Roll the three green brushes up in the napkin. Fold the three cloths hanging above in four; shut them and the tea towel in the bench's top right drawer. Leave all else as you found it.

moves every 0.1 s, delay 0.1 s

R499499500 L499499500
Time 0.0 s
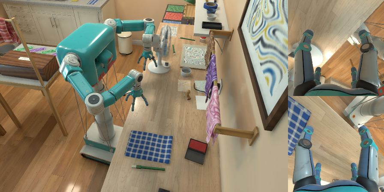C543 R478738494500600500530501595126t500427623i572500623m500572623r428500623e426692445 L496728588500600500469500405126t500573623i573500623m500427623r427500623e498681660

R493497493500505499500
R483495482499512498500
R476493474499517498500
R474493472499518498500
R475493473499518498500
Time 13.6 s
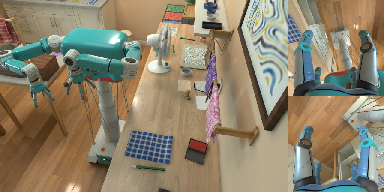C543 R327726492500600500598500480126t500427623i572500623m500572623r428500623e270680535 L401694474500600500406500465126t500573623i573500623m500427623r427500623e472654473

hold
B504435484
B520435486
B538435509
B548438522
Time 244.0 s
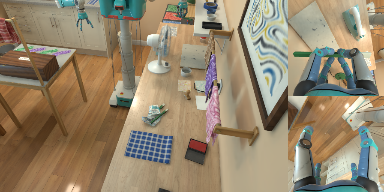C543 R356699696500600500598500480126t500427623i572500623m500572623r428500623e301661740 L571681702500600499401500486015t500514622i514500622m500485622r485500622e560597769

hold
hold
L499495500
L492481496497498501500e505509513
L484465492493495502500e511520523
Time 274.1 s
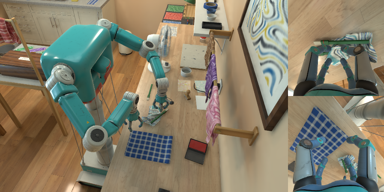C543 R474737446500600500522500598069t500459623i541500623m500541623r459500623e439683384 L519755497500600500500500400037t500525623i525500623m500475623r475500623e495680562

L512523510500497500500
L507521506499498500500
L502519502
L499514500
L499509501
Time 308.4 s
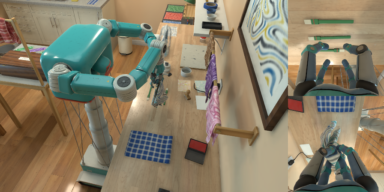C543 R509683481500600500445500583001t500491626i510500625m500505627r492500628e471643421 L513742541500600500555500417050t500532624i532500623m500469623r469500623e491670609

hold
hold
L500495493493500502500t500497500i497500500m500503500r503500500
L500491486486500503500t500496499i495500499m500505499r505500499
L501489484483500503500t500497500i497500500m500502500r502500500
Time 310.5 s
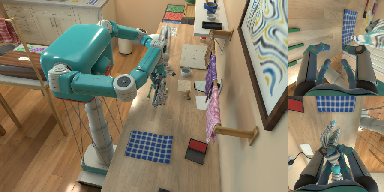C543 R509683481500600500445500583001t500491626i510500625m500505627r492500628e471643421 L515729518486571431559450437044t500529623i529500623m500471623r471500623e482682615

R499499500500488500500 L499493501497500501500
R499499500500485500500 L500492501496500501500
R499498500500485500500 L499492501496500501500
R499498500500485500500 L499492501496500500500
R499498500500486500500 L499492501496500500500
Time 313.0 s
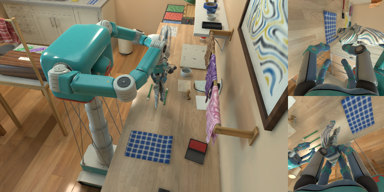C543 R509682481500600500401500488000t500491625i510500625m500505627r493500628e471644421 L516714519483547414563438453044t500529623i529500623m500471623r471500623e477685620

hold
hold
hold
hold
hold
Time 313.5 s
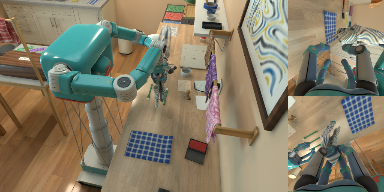C543 R509683481500600500401500489000t500491625i510500625m500505627r493500628e471644421 L516714519483547414563438453044t500529623i529500623m500471623r471500623e477685620

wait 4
R499498500 L499498499499500500500t500499500i499500500m500501500r501500500
R499494500e499491499 L498499495497500501500t500497499i497500499m500503499r504500499
R499489500e499488499 L497500491495500501500t500494498i492500497m500508497r509500497
R498487500e499486500 L496500490494500501500t500499500i498500500m500502500r502500500
R498487501e499486500 L496499489493500501500t500497499i495500499m500505499r505500499
R499489500 L495502489493500502500t500501501i501500501m500499501r499500501
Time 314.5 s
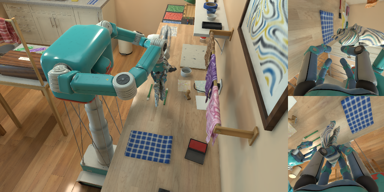C543 R509679481500600500401500488001t500491626i510500625m500505627r493500628e471639421 L515714516482541411563436457035t500524622i524500622m500476622r477500622e476689618

R499487500 L497500490493500501500i502500501m500498501r498500501
R499488500 L497501489494500501500
R499488500 L496501489494500501500
R499488500 L496501489493500501500
R499487500 L496500489493500501500
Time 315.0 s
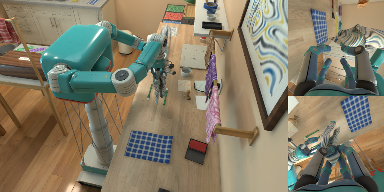C543 R509674481500600500401500489001t500491626i510500625m500505627r493500628e471635422 L513715510481530406565433465037t500525623i525500623m500475623r475500623e474696613

R499487500 L496500489494500502500
R499488500e498488501 L496500489494500502500
R499488501e497485501 L496501489493500501500
R498487501e497485501 L496501490493500501500
R498488500 L496500490493500501500
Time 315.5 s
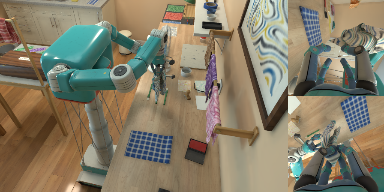C543 R509668481500600500401500489001t500491625i510500625m500505627r493500628e470630423 L512716504480517404567431474038t500525623i525500623m500474623r475500623e472703607

R499489500 L496500490494499501500
R499492500 L497500493
L499499498499500500500
hold
R499499500 L499498500
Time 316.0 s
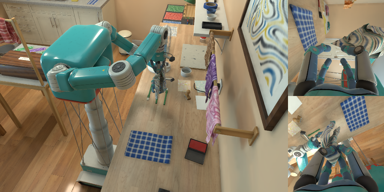C543 R509664481500600500401500489001t500491625i510500625m500505627r493500628e469627423 L511716500480509402568430480038t500525623i525500623m500474623r475500623e470707603

hold
hold
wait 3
L499499499t500499500r501500500
L498501492t500497499i496500499m500504499r504500499
L497502484t500494498i491500497m500509497r509500497
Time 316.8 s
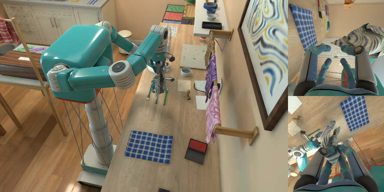C543 R509664481500600500401500489001t500491626i510500625m500505627r493500628e469627423 L511716499480509402568430480037t500525623i525500623m500474623r475500623e470706603

L496502480t500501500i500500501m500501500r499500500
L495502480t500502501i502500501r499500501
L496502483r496500502
L496500486t500500501
L496498487
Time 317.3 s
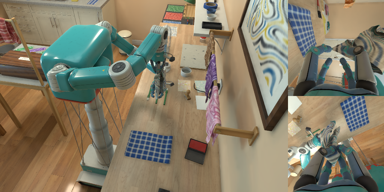C543 R509664481500600500401500489001t500491625i510500625m500505627r493500628e469627423 L509718489480509402568430480034t500524623i524500623m500477623r477500623e472708596

L496498486
L497498487
L497498488
L497499493
L498499498
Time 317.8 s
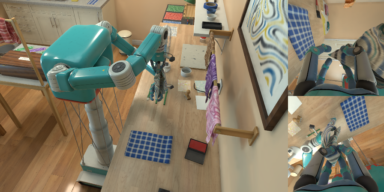C543 R509664481500600500401500489001t500491625i510500625m500505627r493500628e469627423 L508718482480509402568430480034t500524623i524500623m500476623r476500623e473708592

hold
Lt500495500i496500501m500503501r505500500
Lt500494500i496500501m500504501r506500500
Lt500494500i495500500m500505500r506500500
Lt500494500i493500500m500506500r506500500
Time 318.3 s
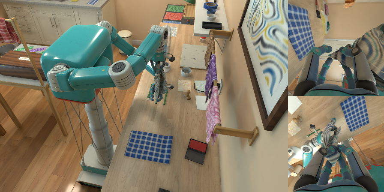C543 R509664481500600500401500489001t500491625i510500625m500505627r493500628e469627423 L508718482480509402568430480027t500519624i521500624m500479624r480500624e473708591

Lt500494500i493500500m500506500r506500500
Lt500494500i494500500m500506500r506500500
Lt500494499i493500499m500506499r507500499
Lt500494499i493500499m500506499r507500499
Lt500495500i494500500m500506500r506500500
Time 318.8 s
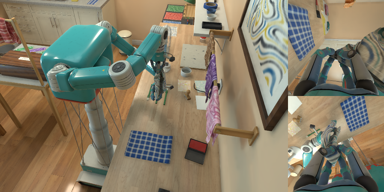C543 R509664481500600500401500489001t500491625i510500625m500505627r493500628e469627423 L508718482480509402568430480010t500510623i512500624m500487623r489500623e473708591

Lt500496500i494500500m500505500r505500500
Lt500494500i494500500m500505500r507500499
Lt500493499i492500501m500507499r509500501
Lt500494498i490500500m500508499
Lt500497497i490500498m500510500r504500496
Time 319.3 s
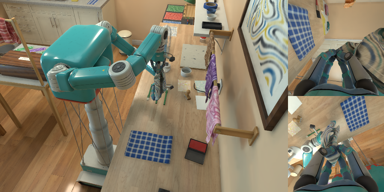C543 R509664481500600500401500489001t500491625i510500625m500505627r493500628e469627423 L508718482480509402568430480004t500508626i508500627m500490625r491500628e473708591

Lm500511499
Lt500492496i488500495m500512495r513500495
Lt500487494i481500490m500516488r520500492
Lt500483491i475500485m500522483r527500487
Lt500483491i474500485r527500486
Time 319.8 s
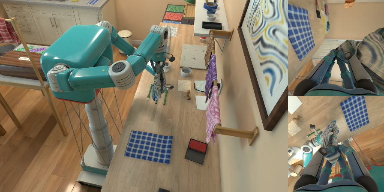C543 R509664481500600500401500489001t500491625i510500625m500505627r493500628e469627423 L508718482480509402568430480000t500506625i506500628m500493626r493500628e473708591

Lr526500485
hold
hold
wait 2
R498504494502505500500 L501492506504500499500
R497509488504511500500 L502486513509500498500
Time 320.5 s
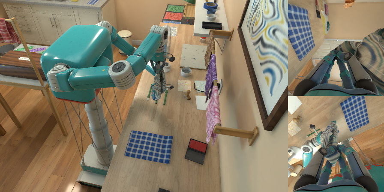C543 R509664481500600500401500489001t500491626i510500625m500505627r493500628e469627423 L508718483480509402568430479000t500506625i506500628m500493626r493500628e473708591

R497511486506513500500 L503483516512500498500
R496511486506513500500 L502484515512500498500
R496511486506513501500 L503483515511500497500
R496511486506513501500 L503483516511500497500
R496512486506513500500 L502484516512500498500
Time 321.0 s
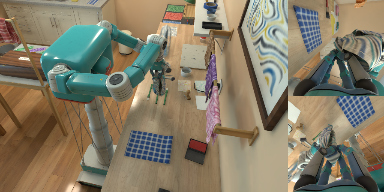C543 R507671474501599511401499513000t500491626i510500625m500505627r493500628e467633411 L510710491481530407565433465000t500506625i506500628m500493625r493500628e481695602

R496511486506513500500 L502484515511500498500
R496511486505513500500 L502483516511501498500
R497512487506513501500 L502483515512501498500
R497515490508512502500 L502481510512500497500
R497519492510511502500 L501478505512500497500
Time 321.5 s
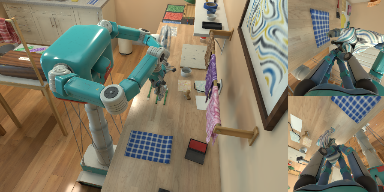C543 R506678467504598521407496537000t500491626i510500625m500505627r493500628e463639400 L512703499483551415563439451000t500506625i506500628m500493626r493500628e488679609

R498521493511511502500e489520481 L500477503513500497500
R498521494512511502500e486519480 L500476502513500497500
R498520495512511502500 L499476503513500498500
R498520494511511503500 L499477503513500498500
R498520494511511503500 L499476503513500497500
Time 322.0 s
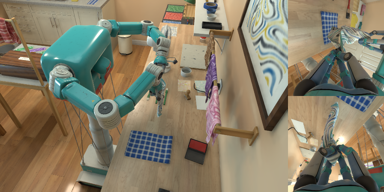C543 R506690464506591540417483553000t500491626i510500625m500505627r493500628e456650390 L512691501486570430560450438000t500506625i506500628m500493626r493500628e494663607

R497521494511510502500 L500477502513500497500
R497522494511510502500 L500477502513500497500
R497520495511510502500 L499479502512500498500
R498512497507507501500 L498486502507501499500
L499494501
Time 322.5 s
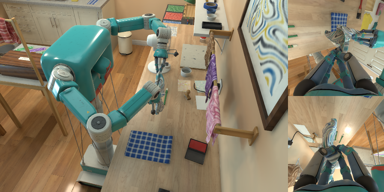C543 R505701461511582556429467562000t500491626i510500625m500505627r493500628e448662382 L513681503489584447558462428000t500506625i506500628m500493625r493500628e498648601

L499498501500500500500
hold
hold
hold
hold
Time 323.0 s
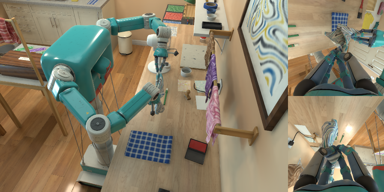C543 R505701461512582556429467562000t500491626i510500625m500505627r493500628e447663382 L513680503489585448558463427000t500506625i506500628m500493625r493500628e499646600

hold
hold
hold
hold
hold
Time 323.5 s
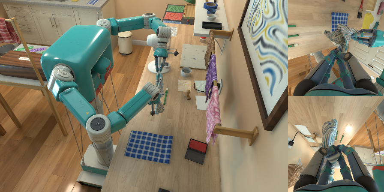C543 R505701461512582556429467562000t500491626i510500625m500505627r493500628e447663382 L513680503489585448558463427000t500506625i506500628m500493625r493500628e499647600

hold
hold
hold
Rt500512493i485500490m500484490r518500489
Rt500493498i504500496m500506497r494500498
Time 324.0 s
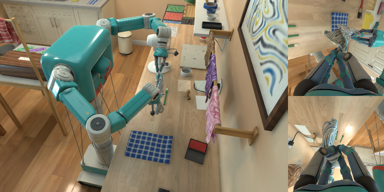C543 R505701461511582556429467562000t500491626i510500625m500505627r493500628e447663382 L513680503489585448558463427000t500506625i506500628m500493625r493500628e499647600

Rt500476499i522500498m500527497r477500498
Rt500474499i526500499m500532498r473500498
Rt500479499i523500500m500528499r475500497
Rt500491499i512500500m500514499
Rt500497499r493500498
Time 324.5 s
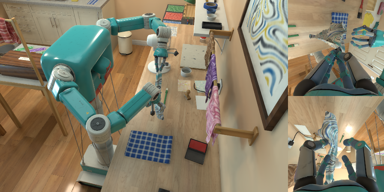C543 R505701461511582556429467562056t500465624i534500623m500534624r468500624e447663382 L513680503489585448558463427000t500506625i506500628m500493625r493500628e499647600

Ri501500500
Rr499500500
Rt500502500i498500500m500498500r501500500
R497498494502503502500t500503500i495500499m500495499r504500500
R495497485505506504500t500501500i499500500m500499500r501500500
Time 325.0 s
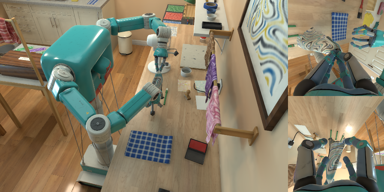C543 R505701461511582556429467563058t500464623i536500623m500536623r464500623e447663382 L513680503489585448558463427000t500506625i506500628m500493625r493500628e499647600

R494496479507508505500r501500500
R494496478508509506500t500501500i499500500m500499500r501500500
R496505485509507503500t500505500i495500500m500495500r505500500
R499517494511503500500
R499523500513501498500t500504500i496500500m500496500r504500500
